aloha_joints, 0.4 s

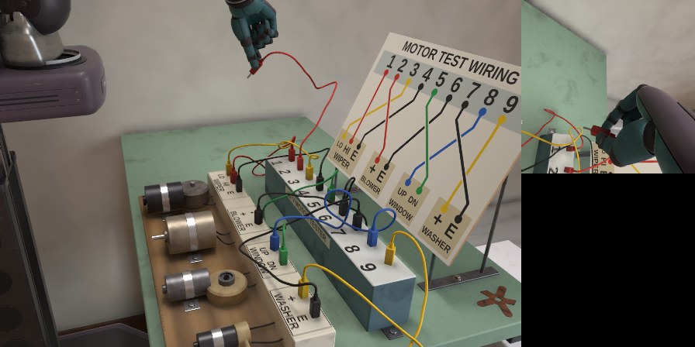R joints 13 15 -16 122 -118 -49 40, 443 -68 297, 22 -11 -97, 48 88 1, 0, tips 18 38 122, 16 58 124, 7 45 62, -10 43 56, -22 42 50. Torso joints 800. Base. Camera 148 -930 489, 30 85 -43, 94 -33 0
[0.225, 0.267, -0.280, 2.121, -2.061, -0.850, 0.707, 0.00, 0.018, 0.038, 0.122, 0.016, 0.058, 0.124, 0.007, 0.045, 0.062, -0.010, 0.043, 0.056, -0.022, 0.042, 0.050, 0.800, 0.000, 0.000, 0.000]

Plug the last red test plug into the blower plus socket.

[0.551, 0.446, -0.305, 2.140, -1.924, -1.027, -0.054, 0.00, 0.017, 0.052, 0.117, 0.019, 0.041, 0.117, 0.007, 0.045, 0.062, -0.010, 0.043, 0.055, -0.022, 0.042, 0.049, 0.799, 0.000, 0.000, 0.000]
